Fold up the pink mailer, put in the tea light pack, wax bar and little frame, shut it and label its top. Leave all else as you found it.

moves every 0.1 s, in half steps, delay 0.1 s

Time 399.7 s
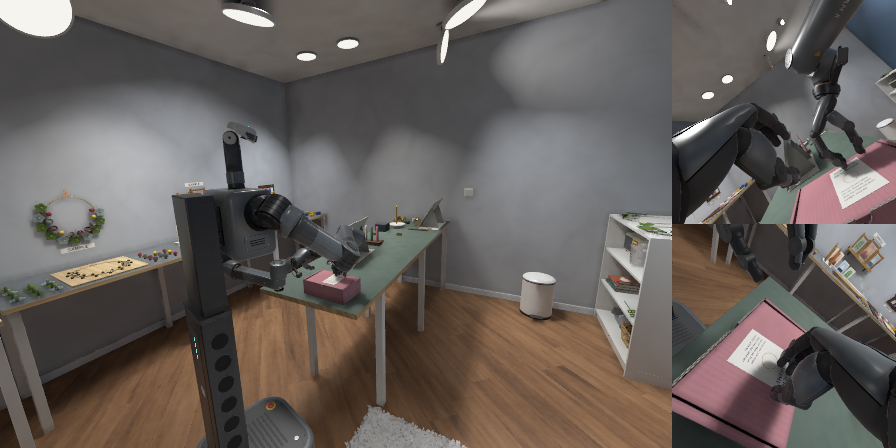C512 R498639589506600496420507559028t516525624i526571625m506568625r486568621e502584492 L466616581548559564465580452045t517484624i526423625m506423625r485423621e353611572

R477498470 L452430572490500509500e447474534
R482508474 L456434580488500509500e450472531
R488516485 L454434583486498508500e456472527
R496520494 L465450562491498507500
R499522497 L483476528
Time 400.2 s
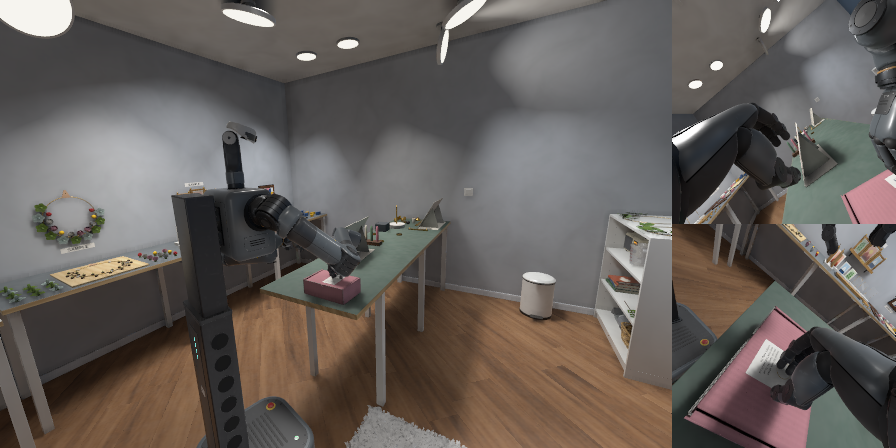C512 R493640582506600496420507559026t516525624i525568625m506568625r486568621e502586485 L453598601543570557458571444045t517484624i526423625m506423625r485423621e338603581

R501510498 L498494506500498500500
R501484498
R495474492
R485480482
R478492473
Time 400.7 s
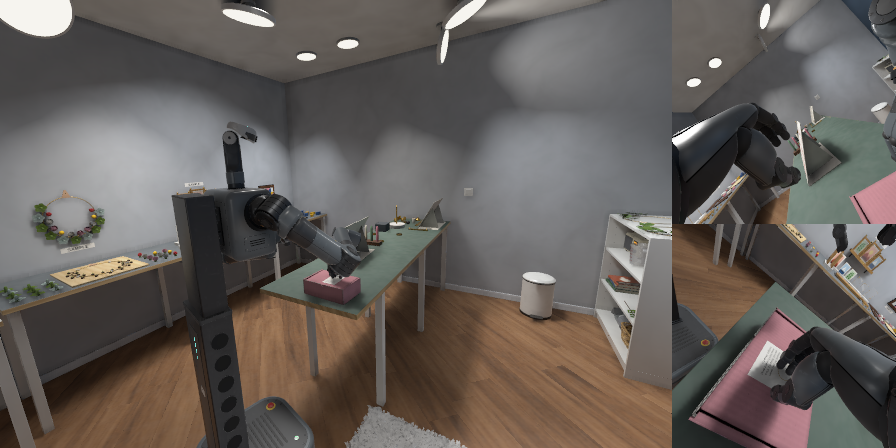C512 R492639581506600496420507559026t516525624i525567625m506568625r486568621e502586484 L452596603542571557458571443045t517484624i526423625m506423625r485423621e337602582

R478500468
R484508475
R490518486
R496522494
R498524499
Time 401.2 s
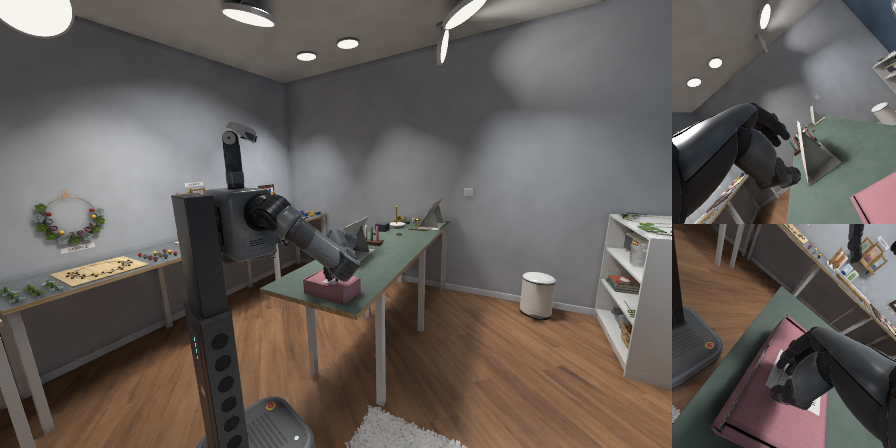C512 R488640575506600496420507559026t516525624i525567625m506568625r486568621e501587477 L452596602542571557458571443045t517484624i526423625m506423625r485423621e337603582

R500518500
R500510500
R503510499
hold
Ri500502501
Ri500503501
R503504499t501498500i501506501m500505501r500503500
R503484499t501492500i501513501m500512501r499508500
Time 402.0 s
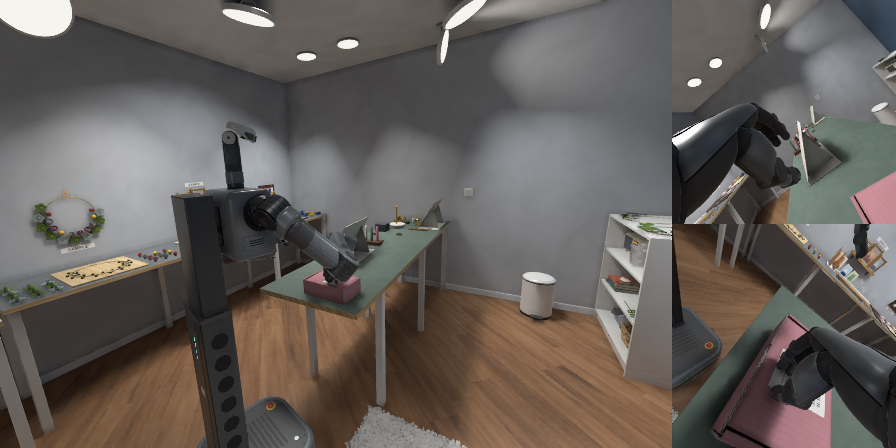C512 R487642575505600496420506559025t516525624i525566624m506567624r486568621e500587477 L452596602542571557458571443045t517484624i526423625m506423625r485423621e337602582

R503458499t500488499i502519500m500517500r499512500
R508440496t500490500i501511500m500511500
R512438491i500503500m500503500e521472490
R526434482t500498500i500497500
R541430475m500498500
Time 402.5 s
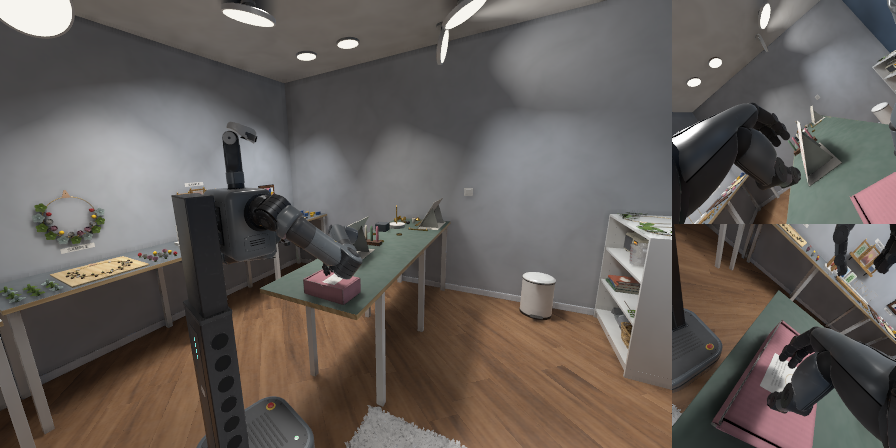C512 R489632574506600496420507559052t517514624i527583625m506582625r484580621e504583476 L452596603542571557458571443045t517484624i526423625m506423625r485423621e337603582

R550426467
R554426464
R556426463
R556426463
R556426463500500500500
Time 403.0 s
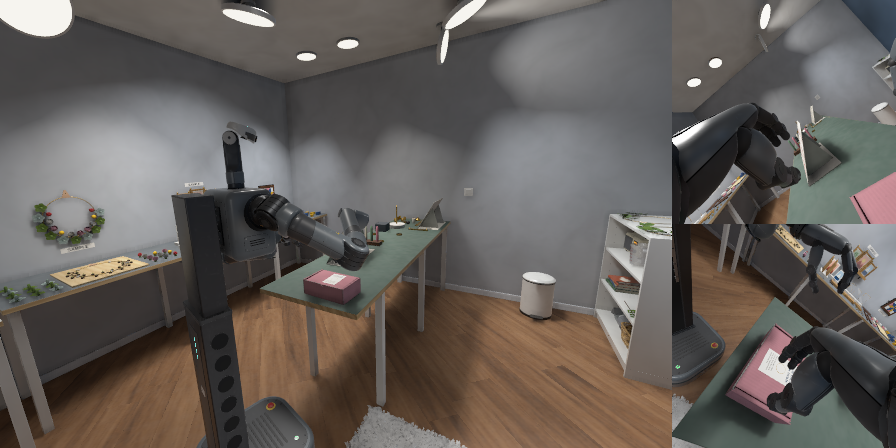C512 R502612565506600496420507559050t517514624i527580625m506580625r484580621e509574469 L452596603542571557458571443045t517484624i526423625m506423625r485423621e337602582

R554432464
R534458478
R511486493
hold
hold
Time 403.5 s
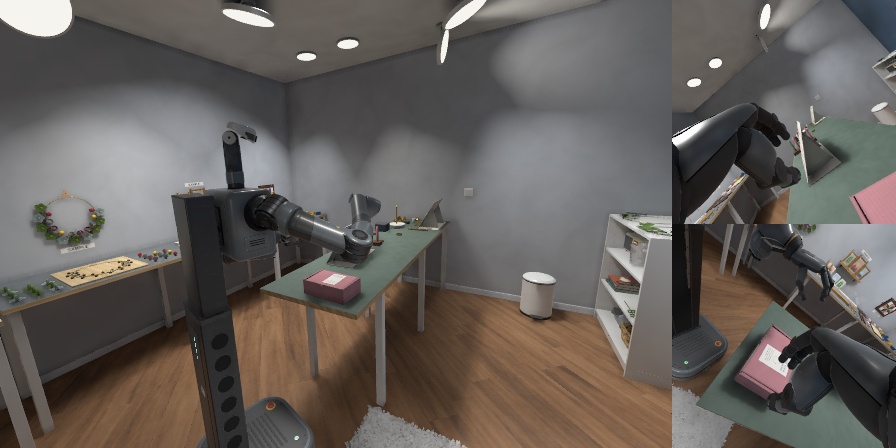C512 R513598558506600496420507559050t517514624i527580625m506580625r484580621e511567465 L452596602542571557458571443045t517484624i526423625m506423625r485423621e337602582

hold
hold
hold
hold
hold
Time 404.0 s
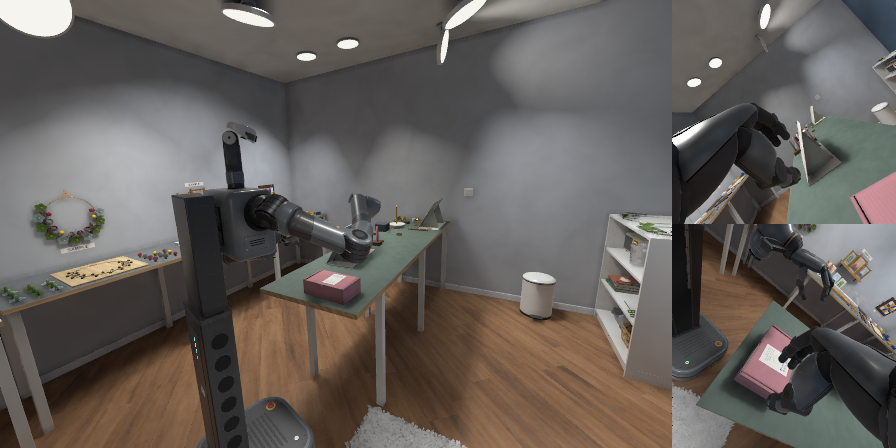C512 R513598558506600496420507559050t517514624i527580625m506580625r484580621e511567465 L452596603542571557458571443045t517484624i526423625m506423625r485423621e337602582

hold
hold
L500500500
hold
hold
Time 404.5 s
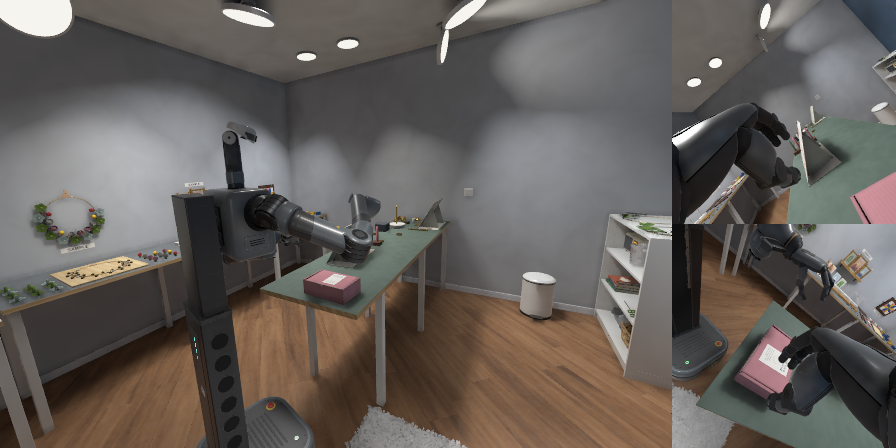C512 R513598559506600496420507559050t517514624i527580625m506580625r484580621e511567465 L452596603542571557458571443045t517484624i526423625m506423625r485423621e337602582

done
